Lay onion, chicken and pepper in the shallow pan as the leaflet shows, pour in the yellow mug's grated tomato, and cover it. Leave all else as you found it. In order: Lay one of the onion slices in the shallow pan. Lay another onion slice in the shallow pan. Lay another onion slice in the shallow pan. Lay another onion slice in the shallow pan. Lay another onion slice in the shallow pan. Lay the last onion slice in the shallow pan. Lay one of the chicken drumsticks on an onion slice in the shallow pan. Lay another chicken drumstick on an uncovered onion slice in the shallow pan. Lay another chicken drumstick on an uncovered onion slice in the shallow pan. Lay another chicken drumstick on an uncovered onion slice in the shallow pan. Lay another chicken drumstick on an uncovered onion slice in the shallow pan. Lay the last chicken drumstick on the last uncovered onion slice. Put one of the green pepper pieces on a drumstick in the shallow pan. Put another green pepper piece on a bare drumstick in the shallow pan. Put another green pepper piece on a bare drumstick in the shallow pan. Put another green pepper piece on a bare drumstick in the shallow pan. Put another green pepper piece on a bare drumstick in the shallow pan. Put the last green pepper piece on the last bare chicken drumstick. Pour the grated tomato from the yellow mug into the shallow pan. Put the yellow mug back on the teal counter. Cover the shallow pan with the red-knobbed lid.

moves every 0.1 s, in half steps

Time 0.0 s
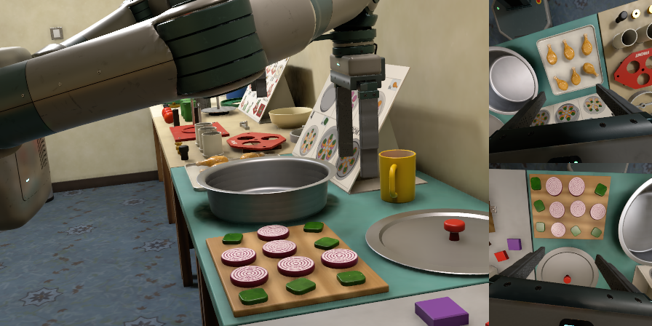C514 R541564476500600500492500600128e490509408 L505550616500600500492500600128e429496652

R498498498 L498498498
B504504504
B513513513
B524524524
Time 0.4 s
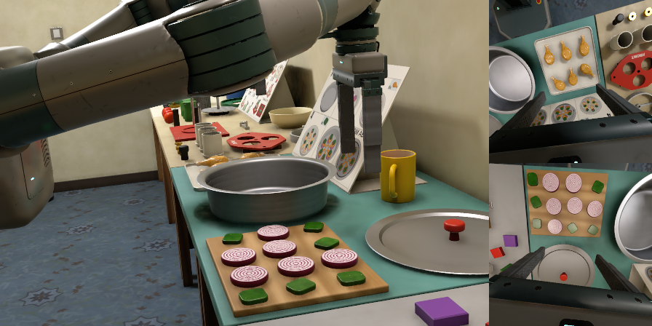C514 R544563482500600501489499599128e493509413 L505549621500600501489499599128e429496655

B531532532
B533534533
B528529528
B517517518
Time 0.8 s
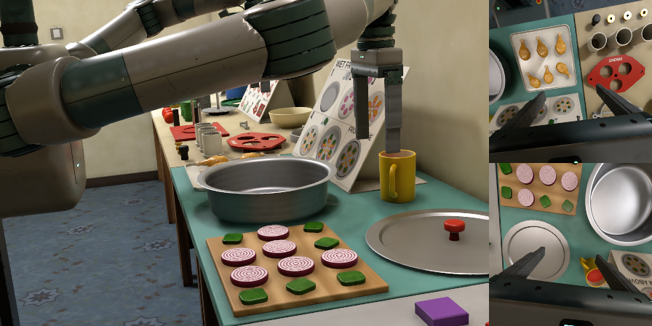C514 R557565515499600499481501598128e513509439 L507551650499600499480501598128e427496674

hold
hold
hold
hold
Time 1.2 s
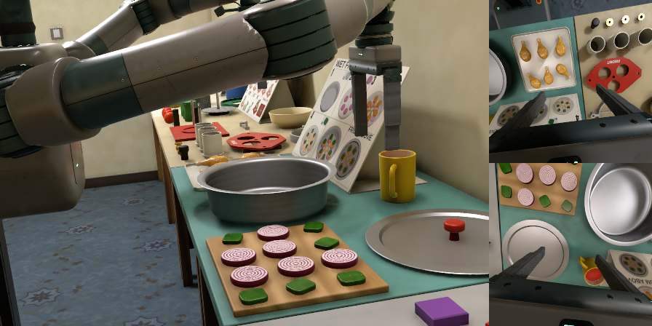C514 R556563513500600500480500598128e514509441 L505549648500600500480500598128e425495676

hold
hold
hold
hold
